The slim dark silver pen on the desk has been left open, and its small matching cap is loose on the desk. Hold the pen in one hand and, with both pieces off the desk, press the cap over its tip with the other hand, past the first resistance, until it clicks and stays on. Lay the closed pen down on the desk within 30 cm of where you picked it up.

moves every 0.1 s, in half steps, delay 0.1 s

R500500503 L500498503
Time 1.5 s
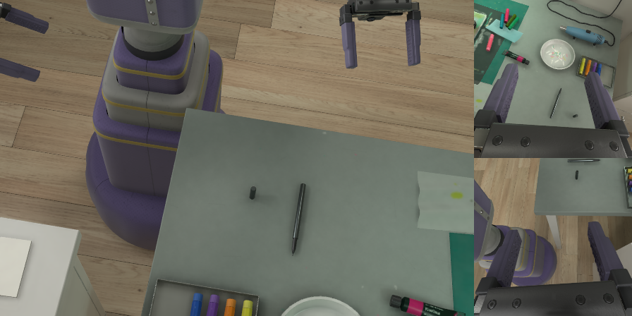C564 R442702384587550497497499400068e383719418 L552679367508542410401497489068e562680460

R510508500500502503500 L496514498504502499500
R528520494502506506500 L490536493512506499500
R547534486503508510500 L485562486519508499500
R563548481502512513500 L480586480526510498500
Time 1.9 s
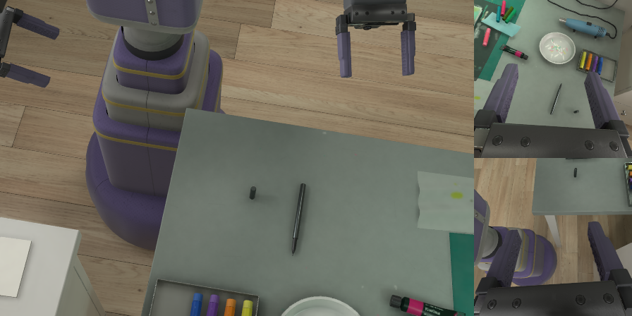C564 R447705383585553495494500400068e384720417 L550685365506547412400498492068e563680458

R572554480503514515500 L479596478530512498500
R572554480503514518500 L479598478532514496500
R572556480503514518500 L479598478530514498500
R572554480505514516500 L477596479528512497500
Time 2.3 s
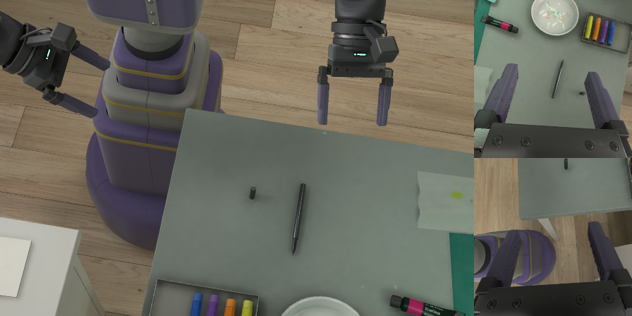C564 R463717377577563489485501401068e391722410 L546707359499566425400501501068e566679449

R572554480505514516500 L477596479526512498500
R572554480502514516500 L479596481524510500500
R570554481502514516500 L480594483522510496500
R570554481503516518500 L480594483520508497500
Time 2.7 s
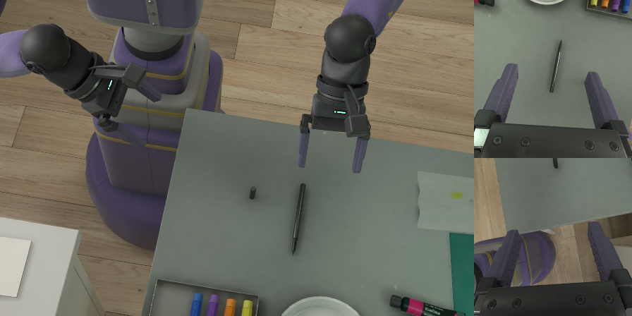C564 R479730372567572484475502403068e404725402 L541729354494580440401501510068e569682434

R572556480503516518500 L481596481517506500500
R572556480503514515500 L481596481516508498500
R561546485502512513500 L482580486513506498500
R543532491501510512500 L486556491509504499500
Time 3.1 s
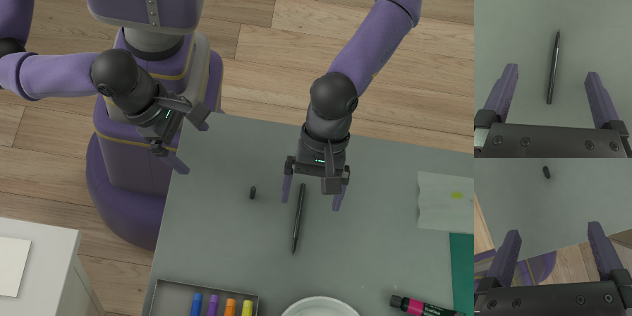C564 R496742367555581480464501407068e420726397 L538751349492588452401500516068e568693421

R522518496 L492530496504502499500
R507506500
hold
hold
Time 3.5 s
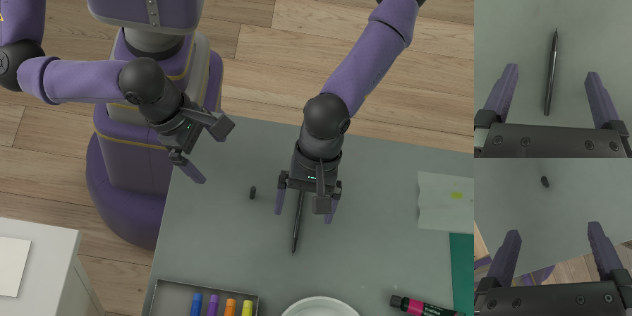C564 R500746366551583478461500408068e427726396 L536757348492589455402500517068e567698416

L498498501
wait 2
R498498504 L498496504
R496496505
hold
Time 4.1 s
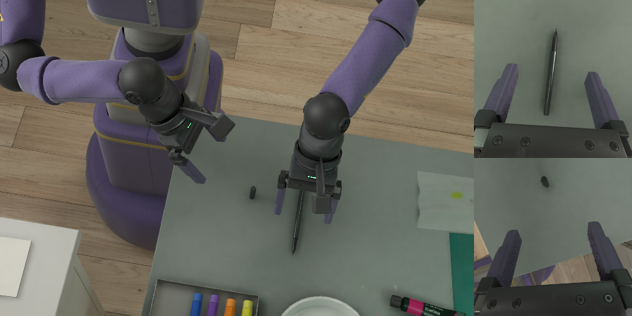C564 R500746366551583478461500408068e427726396 L536757348492589455402500517068e567698416

hold
L497500502500500500481
L498514504
L498530504500500500460
L496540505500500500465
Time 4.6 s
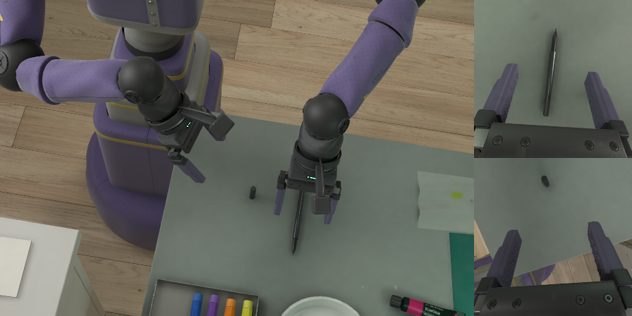C564 R500745366551583478461500408068e427726396 L536758348492589455402500517063e567698416

L496544505500500500476
L496538505
L498528504
L498518504
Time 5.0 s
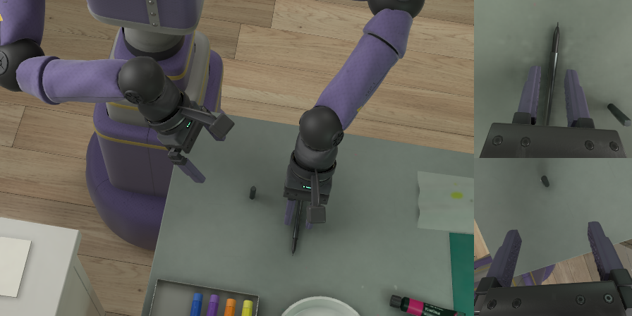C564 R500746366551583478461500408068e427726396 L536768348492589455402500517024e565702414

L500510503
hold
hold
hold
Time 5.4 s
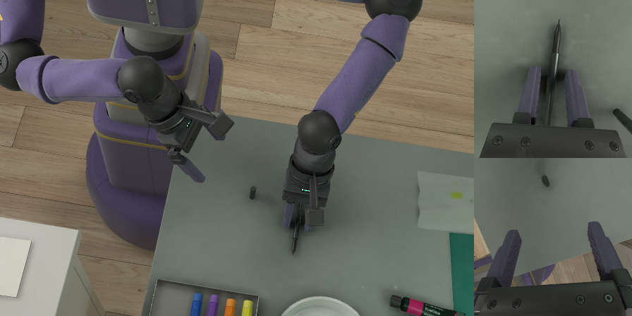C564 R500745366552583478461500408068e427726396 L536770348492589455402500517024e565703414

L498502504500500500476
hold
hold
hold
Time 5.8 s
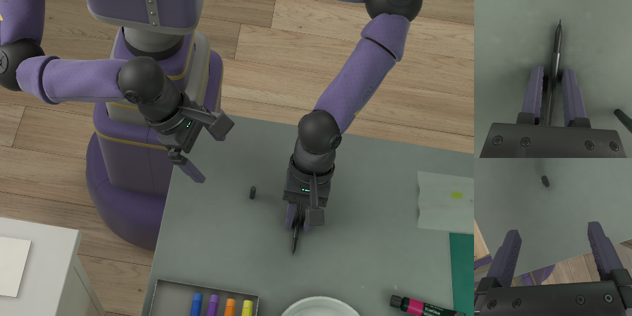C564 R500746366551583478461500408068e427726396 L536770348492589455402500517012e565703414

hold
hold
hold
hold
Le497514500
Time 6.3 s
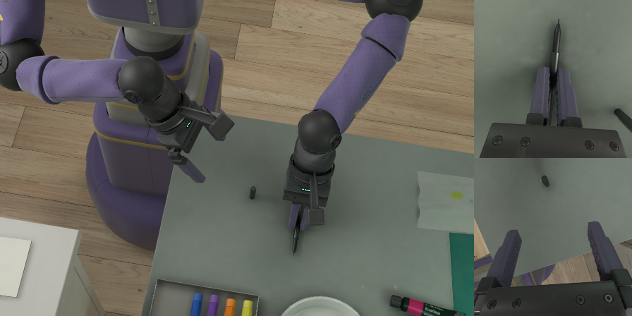C564 R500746366552583478461500408068e427726396 L536770349492589455402500517008e565703414

Le497520502
L497502502e496524505
Le496528508
Le495528506
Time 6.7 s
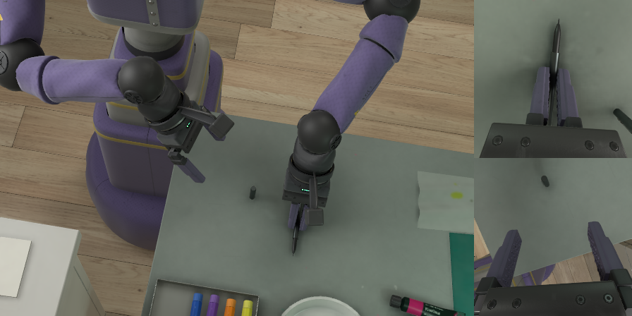C564 R500745366552583478461500408068e427726396 L536770348492589455402500517008e565706415

Le494532509
L497502502e491540511
Le488546514
L498486507498504501500
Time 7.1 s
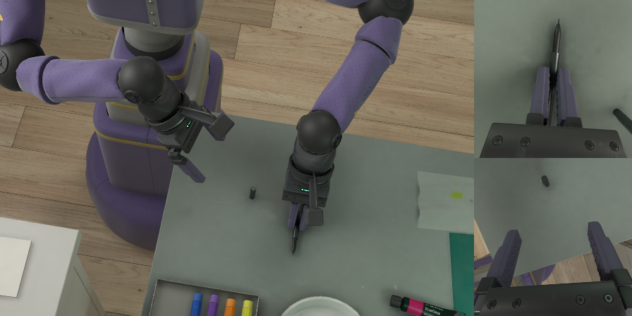C564 R500745366552583478461500408068e427726396 L536770348492589455402500517008e564711417

L495464511495508506500e513472511
L496448518491514509500
L490446524490518510500e517374490
L484450529488522511500e496350471
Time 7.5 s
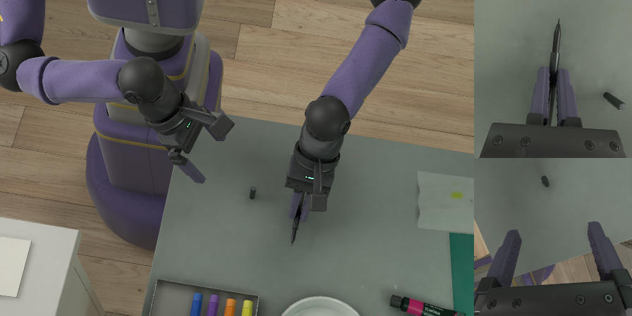C564 R500746366551583478461500408068e427726396 L535763351484586452403496526008e567704420

Re507502502 L484454536488524514500e480368480
L483458545489526515500
L487458547486526515500
R500498503 L484460546485526516500
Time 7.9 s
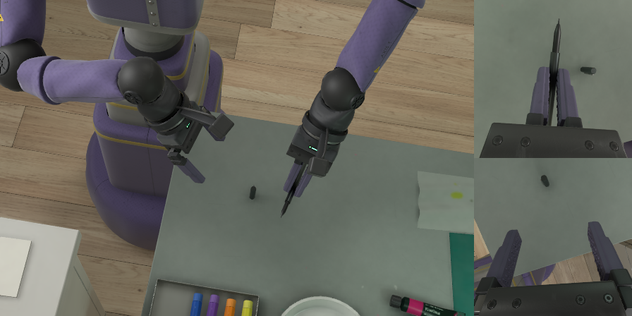C564 R500746366552583478461500408068e427726396 L532753358466579449410490543008e564676417

L481464546485526516500
L481466546486526515500
L484466546486526515500
L484466546486528515500
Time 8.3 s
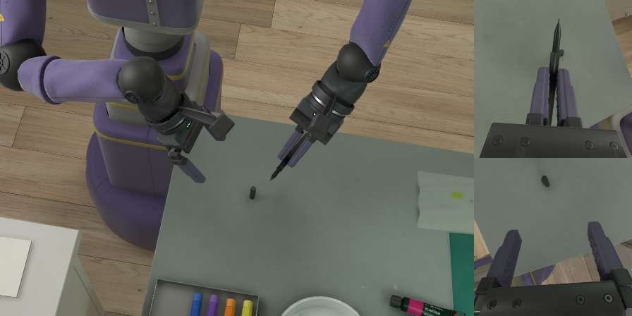C564 R500746366552583478461500408068e427726396 L529745367448568449422486561008e560664418

L484466546485528516500
R503500500 L485466548486526518500
R518504497 L485464548487526517500
R535512494 L486466545486526515500
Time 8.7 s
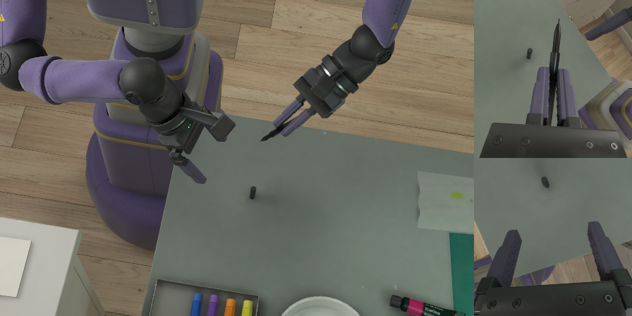C564 R501746366551583478461500408068e427726396 L526738377430555454438485577008e558660421

R550526491 L489476535488522511500
R555534490 L490482524493514508500
R544532493 L495490514496508505500
R525524497
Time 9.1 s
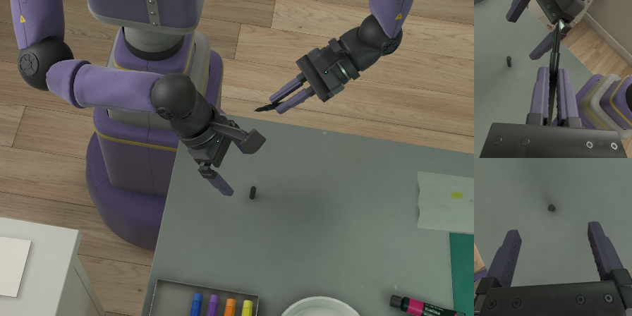C564 R512752363551583479461500408068e437726396 L524733383421547461450486585008e557658423

R510512500
hold
hold
R498500501500500500476
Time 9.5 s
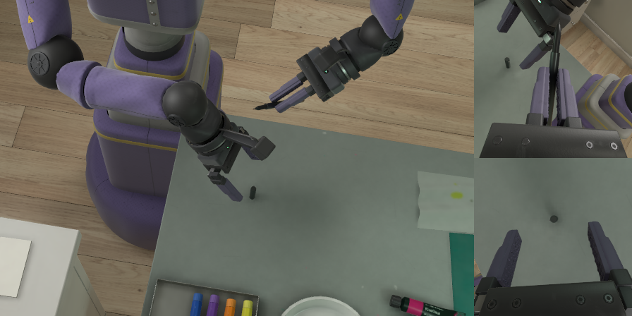C564 R515755363552583478461500408068e440726397 L524733384420546462451486586008e557659423

R503512500
R506524501500500500460
R509534499500500500460
R510538497500500500460
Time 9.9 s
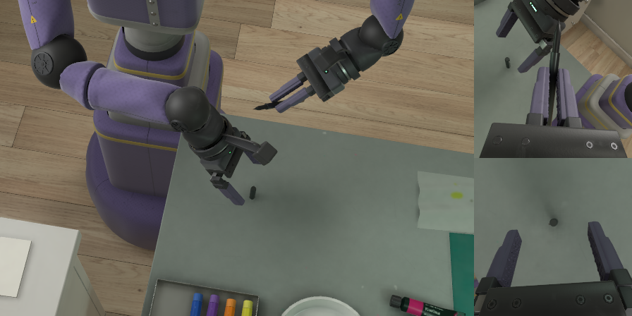C564 R516759362551583479461500408068e441726398 L524733384420546461451486586008e557659423

R509532499
R506522501
R503514500500500500468
R501508502
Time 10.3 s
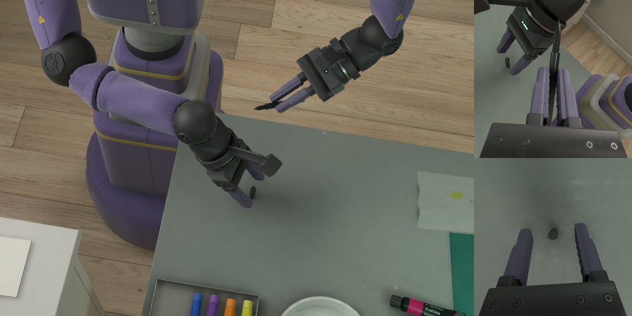C564 R518766361551583479461500408035e445727399 L524733384420546461451486586008e557659423

R500502503
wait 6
R498496504500500500475
hold
R497498502
